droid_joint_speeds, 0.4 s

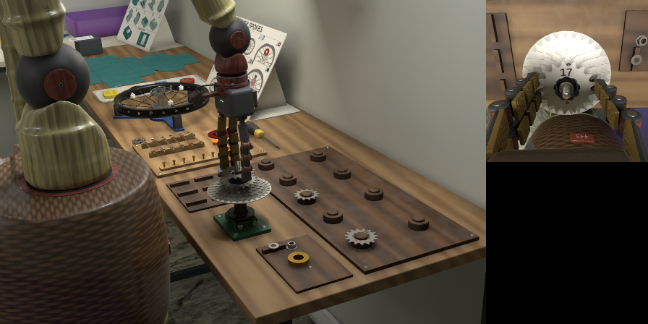R joints -8 -5 41 120 0 25 1, 380 50 944, 0 0 -100, 11 -99 0, 71. Torso joints 269. Camera -1 -1190 1487, 28 88 -38, 94 -32 -6

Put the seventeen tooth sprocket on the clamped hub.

[0.00, 0.02, 0.01, -0.01, 0.00, -0.02, 0.00, 0.50, 0.000]
